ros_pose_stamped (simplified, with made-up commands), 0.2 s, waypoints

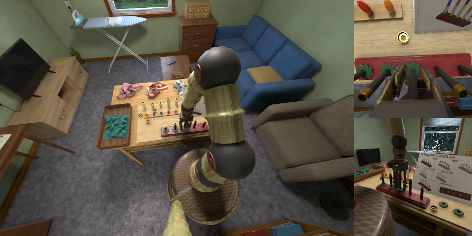R 393 -96 76, -1 0 -100, -34 -94 0, 51. Camera 37 159 925, 46 -24 -86, -45 -89 0
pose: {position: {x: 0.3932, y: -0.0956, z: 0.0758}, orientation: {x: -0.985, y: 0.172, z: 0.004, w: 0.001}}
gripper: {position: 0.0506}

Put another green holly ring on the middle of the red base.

pose: {position: {x: 0.3932, y: -0.0956, z: 0.0658}, orientation: {x: -0.986, y: 0.169, z: -0.002, w: 0.002}}
gripper: {position: 0.0618}
